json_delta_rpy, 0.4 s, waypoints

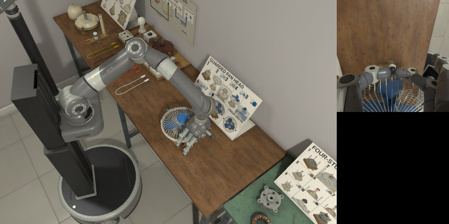R 612 -240 153, -4 -2 -100, -94 -35 5, 7, tips 0 -17 158, 30 96 176, 0 14 160, -30 95 176. Base. Camera 291 -921 1388, 15 58 -80, 97 -25 0

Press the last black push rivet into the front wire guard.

{"arm": {"position": {"x": -1.0, "y": 0.3, "z": -15.4}, "rotation": {"roll": 0.1, "pitch": 0.2, "yaw": 0.0}, "grip": 0.00, "thumb": {"thumb_x": 0.0, "thumb_y": 15.8, "thumb_z": -9.8}, "index": {"index_x": 0.0, "index_y": -1.0, "index_z": 0.0}, "middle": {"middle_x": 0.0, "middle_y": -25.2, "middle_z": -15.9}, "ring": {"ring_x": 0.0, "ring_y": -0.5, "ring_z": 0.1}}, "base": {"forward": 0.1, "left": 0.0, "turn_left": 0.0}}
